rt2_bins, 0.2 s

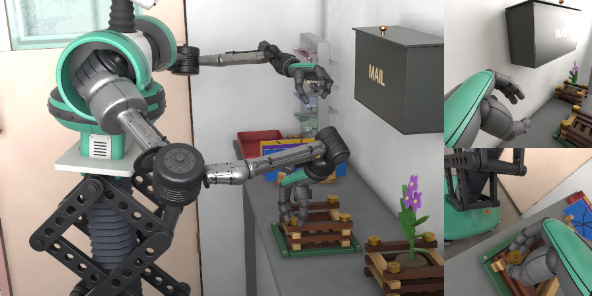R 451 -184 86, 0 1 -100, -60 80 0, 20, tips 16 28 125, 24 62 126, 6 64 125, -10 40 66, -21 39 60. L 519 170 291, 11 -70 -71, -85 30 -43, 32, tips 15 -23 124, 24 -71 125, 6 -70 125, -10 -40 66, -21 -39 59. Base. Camera 402 -1432 641, -8 95 -29, 100 8 -4

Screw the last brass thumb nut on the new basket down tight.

0 128 128 128 128 128 128 212 129 133 127 127 130 128 128 130 127 128 128 128 128 128 128 128 128 128 128 128 128 170 128 128 128 128 128 128 128 128 128 128 128 128 128 128 128 128 128 128
